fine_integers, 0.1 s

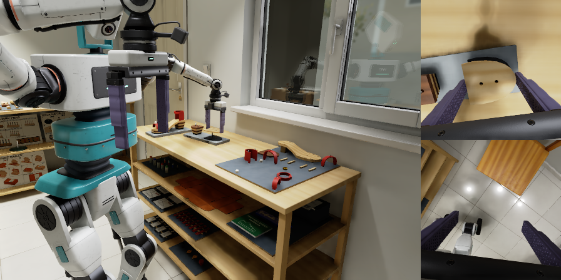R 459 -276 319, 0 0 -100, 0 -100 0, 128. L 193 727 76, -1 0 -100, 94 -34 0, 97. Base. Camera 817 -743 472, -39 88 -28, 91 41 1
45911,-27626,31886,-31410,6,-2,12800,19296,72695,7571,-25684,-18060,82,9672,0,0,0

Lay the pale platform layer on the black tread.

45915,-27632,31876,-31412,6,1,12800,19240,72617,7172,-25680,-18054,70,8678,14,-1,-1
